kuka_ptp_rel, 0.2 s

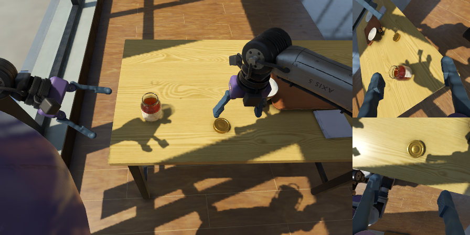R joints 122 57 -123 103 -75 81 -140, 474 -340 182, -1 0 -100, 0 -100 0, 100. L joints 96 43 -97 110 -62 40 -66, 455 24 213, 3 -77 -64, -86 31 -41, 100. Torso joints 161. Camera 151 -149 675, 53 -4 -85, -3 -100 3

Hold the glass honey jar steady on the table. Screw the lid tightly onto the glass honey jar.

R: PTP_REL {A1 -4.94, A2 -2.79, A3 -0.14, A4 -4.53, A5 -1.23, A6 -3.72, A7 -1.65}
L: PTP_REL {A1 -4.87, A2 1.39, A3 -2.96, A4 1.19, A5 -4.13, A6 -14.11, A7 8.31}
